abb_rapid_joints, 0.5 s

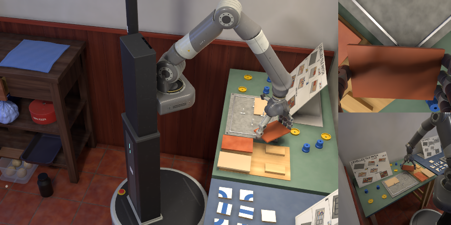R joints 43 33 6 111 -17 41 -50, 461 -313 93, 0 -1 -100, 99 13 0, 142, tips 0 -83 177, 30 82 179, 0 82 179, -30 82 179. Torso joints 824. Base. Camera -595 -1475 1390, 31 71 -63, 92 -40 1
MoveAbsJ [42.9,32.8,6.2,111.4,-17.3,41.2,-50.3], vmax, fine, tool0;
g_MoveTo 142.0;
Set_thumb [0.0,-83.3,177.3];
Set_index [30.3,81.9,178.8];
Set_middle [0.0,82.0,178.7];
Set_ring [-30.3,82.2,179.4];
Set_torso [824.4];
Set_base [0.0,0.0,0.0];

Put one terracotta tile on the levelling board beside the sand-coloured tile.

MoveAbsJ [43.2,31.0,14.1,115.9,-24.4,40.0,-70.6], vmax, fine, tool0;
g_MoveTo 127.0;
Set_thumb [0.0,-54.7,181.6];
Set_index [30.3,66.8,181.9];
Set_middle [0.0,66.8,181.9];
Set_ring [-30.3,68.6,182.2];
Set_base [0.2,0.0,0.0];
